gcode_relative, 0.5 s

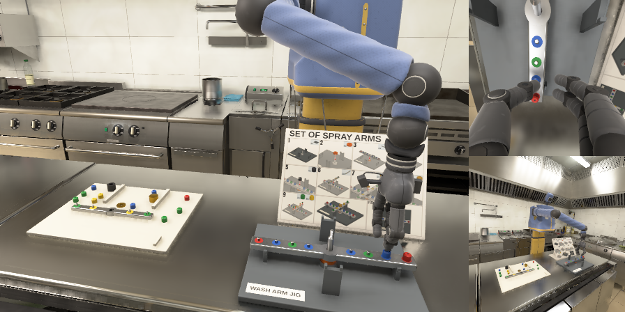R 839 47 102, 0 0 -100, -100 3 0, 24, tips 0 -24 177, 15 23 178, -15 22 178. Base. Camera 1563 -193 565, -92 -17 -36, -18 98 0

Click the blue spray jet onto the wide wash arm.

G91 G1 X0.8 Y-0.6 Z-12.6 A0.0 B0.0 C0.0 S24.5
M100 (index) 0.0 -1.1 0.6
